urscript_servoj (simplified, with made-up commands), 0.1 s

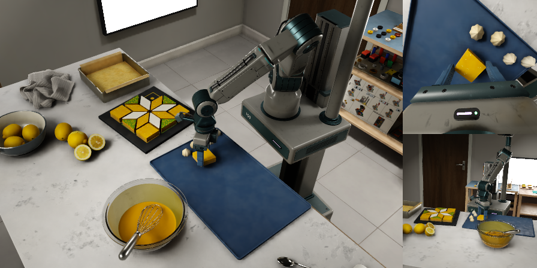R joints -59 35 -56 114 38 51 27, 496 120 42, 0 0 -100, -70 -72 0, 75. Torso joints 509. Base. Camera 975 954 1004, -36 -65 -67, -87 49 1
servoj([-1.0316, 0.6082, -0.9853, 1.9886, 0.6571, 0.8951, 0.4635])
rq_move(82)
set_torso([0.509])
set_base([0.000, 0.000, 0.0000])

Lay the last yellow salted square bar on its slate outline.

servoj([-1.0458, 0.5688, -1.0352, 1.9707, 0.6077, 0.9458, 0.5063])
rq_move(88)
set_base([0.000, 0.000, 0.0001])
